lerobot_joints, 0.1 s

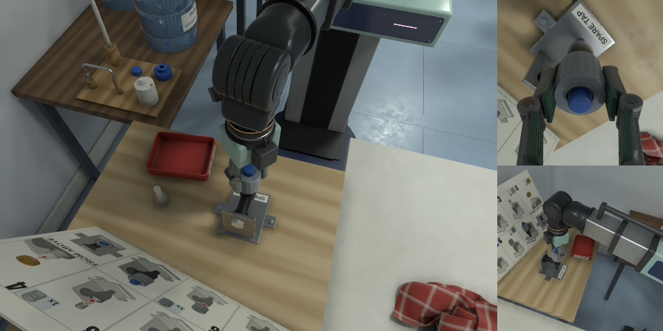R joints 10 94 69 69 0 -94 -60, 638 -104 122, 0 0 -100, -76 64 0, 40. Torso joints 639. Camera 922 -32 617, -52 -13 -84, -28 96 2
{"j1.pos": 10.1, "j2.pos": 93.9, "j3.pos": 68.9, "j4.pos": 68.9, "j5.pos": 0.1, "j6.pos": -93.7, "j7.pos": -60.0, "grip.pos": 42, "t1.pos": 639.2}

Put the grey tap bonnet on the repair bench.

{"j1.pos": 10.1, "j2.pos": 94.1, "j3.pos": 68.7, "j4.pos": 68.7, "j5.pos": 0.2, "j6.pos": -94.0, "j7.pos": -94.5, "grip.pos": 1, "t1.pos": 639.3}
